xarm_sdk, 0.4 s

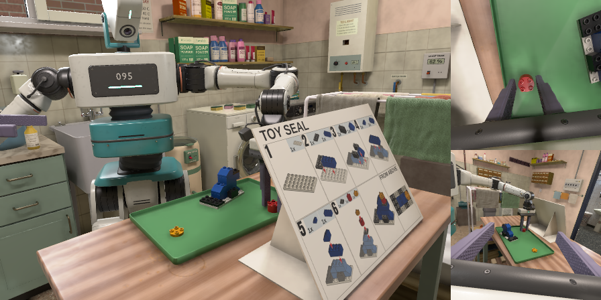R 424 -192 257, 9 99 -7, 100 -9 0, 128. L 488 362 22, 0 0 -100, -89 -46 0, 41. Base. Camera 1170 96 358, -95 20 -25, 22 98 -4
right.set_servo_cartesian([423.5, -191.9, 257.4, 178.6, -86.0, 86.2])
right.set_gripper_position(850)
left.set_servo_cartesian([488.1, 361.7, 22.5, -179.9, -0.2, -62.6])
left.set_gripper_position(275)
base.move(0.0, 0.0, 0.0)

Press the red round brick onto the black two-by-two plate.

right.set_servo_cartesian([423.5, -191.8, 257.3, 178.7, -86.0, 86.1])
left.set_gripper_position(10)
base.move(-0.1, 0.0, 0.0)
